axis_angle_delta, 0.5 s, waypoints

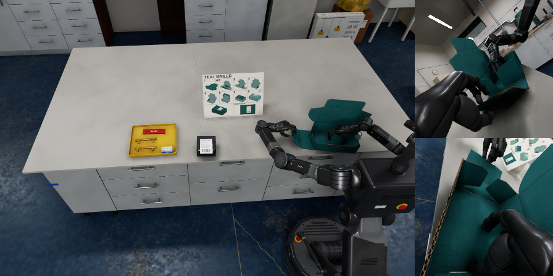R 502 -16 17, 1 0 -100, 48 88 1, 65, tips 14 4 124, 23 83 125, 6 84 125, -10 41 64, -21 39 58. L 539 278 50, 7 -68 -73, -5 73 -68, 27, tips 15 -22 124, 23 -72 125, 5 -57 115, -10 -40 67, -21 -39 60. Base. Camera -689 865 1466, 65 -2 -76, -3 -100 0

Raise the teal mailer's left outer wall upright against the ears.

right position: -0.3 -0.3 -1.8; rotation: -0.27 0.92 0.29 0.7; gripper: 6.4; thumb: 0.1 0.4 0.0; index: 0.1 0.3 0.0; middle: 0.0 0.3 0.1; ring: 0.0 0.0 0.0; little: 0.0 0.0 0.1
left position: -0.5 -3.7 -2.2; rotation: 0.54 0.63 -0.55 1.4; gripper: 3.4; thumb: 0.0 0.0 0.0; index: 0.0 0.0 0.0; middle: 0.1 -1.4 1.0; ring: 0.0 0.0 0.0; little: 0.0 0.0 0.0
base: 0.0 0.0 -0.1
